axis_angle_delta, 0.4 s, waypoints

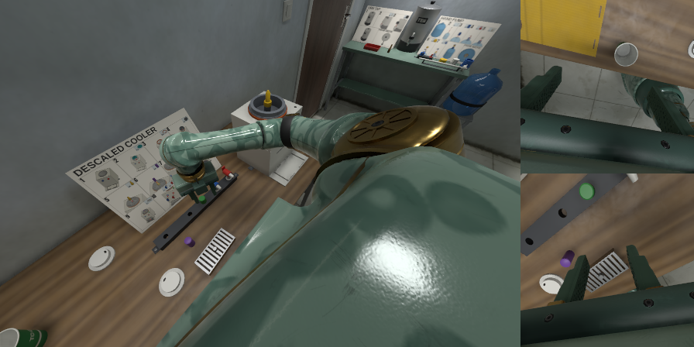R 403 -172 172, 0 0 -100, -38 -92 0, 49. L 301 415 347, 1 0 -100, 0 -100 0, 110. Base. Camera 90 -58 671, 36 -47 -80, -79 -61 0

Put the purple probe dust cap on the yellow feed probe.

right position: -0.9 12.9 -10.2; rotation: 0.02 -0.02 1.00 21.2
left position: 0.0 0.0 0.0
base: 0.0 0.0 0.0
